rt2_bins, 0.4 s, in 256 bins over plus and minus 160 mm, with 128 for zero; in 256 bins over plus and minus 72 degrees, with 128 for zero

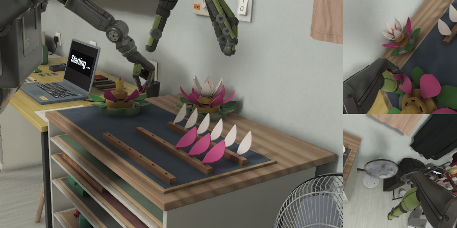R 421 -380 387, 0 -1 -100, 100 0 0, 96, tips 15 -12 123, 21 106 124, 4 106 125, -13 107 122, -28 104 102. L 369 522 90, -8 0 -100, -98 -17 8, 0, tips 14 -42 123, 24 -51 125, 7 -53 125, -10 -43 56, -22 -41 51. Base. Camera 333 -1086 493, 9 95 -29, 100 -8 4

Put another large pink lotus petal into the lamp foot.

0 128 128 128 128 128 128 0 128 128 128 128 128 128 128 128 128 128 128 128 128 128 128 129 128 122 128 126 131 254 128 128 128 128 128 128 128 128 128 128 128 128 128 128 128 128 128 128
